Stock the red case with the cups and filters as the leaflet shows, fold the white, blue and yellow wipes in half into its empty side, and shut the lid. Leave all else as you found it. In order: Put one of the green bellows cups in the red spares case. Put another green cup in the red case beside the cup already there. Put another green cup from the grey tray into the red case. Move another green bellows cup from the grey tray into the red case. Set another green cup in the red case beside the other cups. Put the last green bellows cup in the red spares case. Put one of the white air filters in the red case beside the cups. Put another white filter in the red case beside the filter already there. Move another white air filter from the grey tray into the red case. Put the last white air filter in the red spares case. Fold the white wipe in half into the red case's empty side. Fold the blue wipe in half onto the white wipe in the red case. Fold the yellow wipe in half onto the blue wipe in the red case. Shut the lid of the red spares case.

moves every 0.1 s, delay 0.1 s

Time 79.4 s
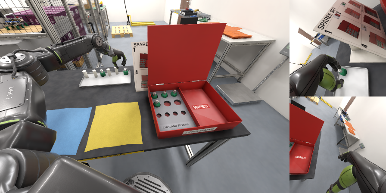C545 R623512299500600500534500594096t515488623i521606624m504606625r487607622l472604602e611499209 L458591412498599517431510429032t515476624i524430625m506430625r490459566l479461559e407543318 E520546

L509508530
L508506522
L506505515
L503502507
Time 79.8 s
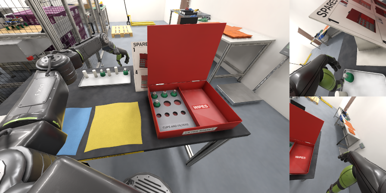C545 R623512299500600500534500594096t515488623i521606624m504606625r487607622l472604602e611499209 L461594424498599517431511429032t515476624i524430625m506430625r490459566l479461559e425548327 E520546

hold
L500498499500500500500
hold
hold
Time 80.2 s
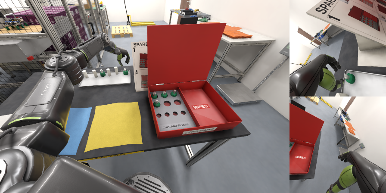C545 R623512299500600500534500594096t515488623i521606624m504606625r487607622l472604602e611499209 L461594426497599517431510429032t515476624i524430625m506430625r490459566l479461559e430549329 E520546

hold
hold
L500499498
hold
hold
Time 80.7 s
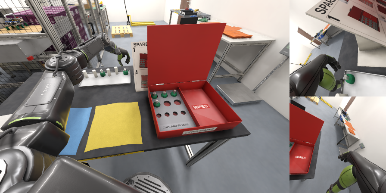C545 R623512299500600500534500594096t515488623i521606624m504606625r487607622l472604602e611499209 L461595426497599517431510429032t515476624i524430625m506430625r490459566l479461559e430549329 E520546

hold
L500505500
L500511501
L499515501
L499516500
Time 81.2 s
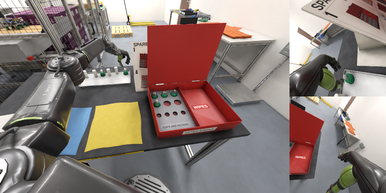C545 R623512299500600500534500594096t515488623i521606624m504606625r487607622l472604602e611499209 L461597426497599517431510429032t515476624i524430625m506430625r490459566l479461559e431551329 E520546

L499516499
L500515499
L500513499
L500511498
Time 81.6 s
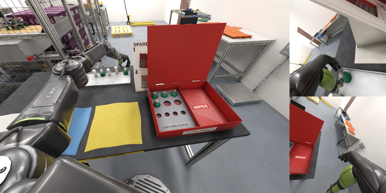C545 R623512299500600500534500594096t515488623i521606624m504606625r487607622l472604602e611499209 L461604427497599517431510429032t515476624i524430625m506430625r490459566l479461559e433555329 E520546

L499505498
L499501499
hold
hold
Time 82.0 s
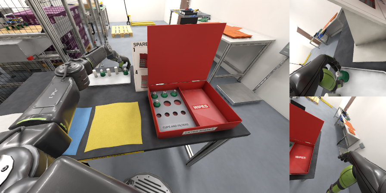C545 R623512299500600500534500594096t515488623i521606624m504606625r487607622l472604602e611499209 L461608427497599517431510429032t515476624i524430625m506430625r490459566l479461559e433556329 E520546

Lt500495500i500504500m500505500
hold
Lt500495500i500504500m500505500
Lt500496500i500504500m500505500
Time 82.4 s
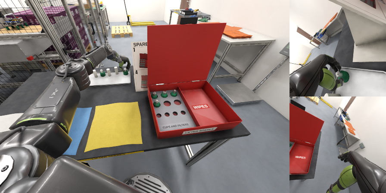C545 R623512299500600500534500594096t515488623i521606624m504606625r487607622l472604602e611499209 L461608427497599517431510429025t515473624i524433625m506434625r490459566l479461559e434556329 E520546

Lt500496500i500504500m500505500
Lt500496500i500504500m500505500
Lt500496500i500504500m500505500
Lt500501500i500504501m500500499
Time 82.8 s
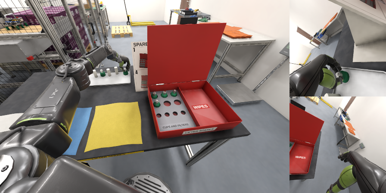C545 R623512299500600500534500594096t515488623i521606624m504606625r487607622l472604602e611499209 L461608427497599517431510429016t515469624i524437625m506439626r490459566l479461559e434556329 E520546

Li500504500m500500499
Li500505500
Li500506500
Li499505500
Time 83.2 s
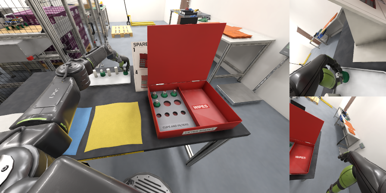C545 R623512299500600500534500594096t515488623i521606624m504606625r487607622l472604602e611499209 L461608427497599517431510429014t515470625i524442625m506439625r490459566l479461559e434556329 E520546

Lt500499500i499505500
Lt500493498i499503498m500503499r500500499
Lt500490498i499503498m500504499r500500497l500500497
Lt501492498m500503499
